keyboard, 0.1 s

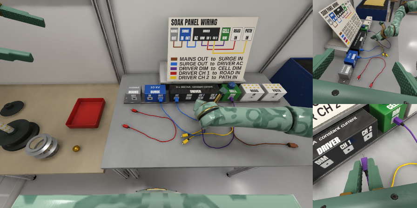R 245 469 360, 36 63 69, 90 -3 -44, 12. L -287 133 299, 89 39 23, 16 22 -96, 110. Base. Head 0 52. Camera 564, 0 79 62, 100 0 0

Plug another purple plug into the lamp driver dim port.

R> a14 f7 w4 q6 x12
